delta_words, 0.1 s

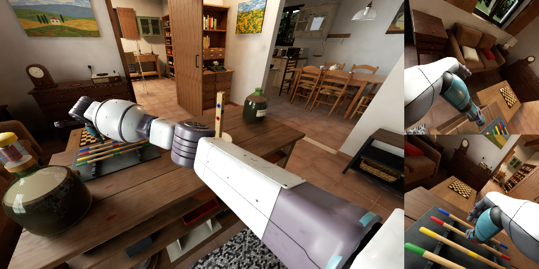R -525 429 624, -8 99 11, -49 -14 86, 22, tips 21 37 153, 33 79 155, 9 79 154. L -692 166 110, -2 51 86, 93 -31 21, 119, tips 21 14 152, 30 -130 154, 6 -130 154. Base. Camera 524, 0 55 84, 100 0 0

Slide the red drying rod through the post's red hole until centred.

R right 1 down 3 close 1t500500500i500500500m500500500 L right 0i500500500m500500500 B500500500
